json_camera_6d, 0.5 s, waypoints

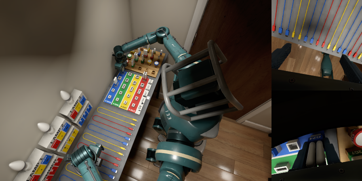R -104 -156 1227, 4 49 87, 37 -82 44, 31. L -183 337 750, 4 48 87, 27 -85 46, 110. Base. Camera 1045, -4 -48 -87
{"right": {"position": [-0.104, -0.156, 1.227], "rotation": [-0.928, -0.304, 0.214, 0.370, -0.819, 0.438], "gripper": 0.031}, "left": {"position": [-0.183, 0.337, 0.750], "rotation": [-0.963, -0.216, 0.162, 0.267, -0.848, 0.457], "gripper": 0.110}, "base": [0.000, 0.000, 0.000]}

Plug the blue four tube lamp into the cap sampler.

{"right": {"position": [-0.104, -0.158, 1.223], "rotation": [-0.925, -0.311, 0.220, 0.378, -0.818, 0.434], "gripper": 0.048}, "left": {"position": [-0.182, 0.337, 0.750], "rotation": [-0.963, -0.216, 0.163, 0.267, -0.847, 0.459], "gripper": 0.110}, "base": [0.000, 0.000, 0.000]}
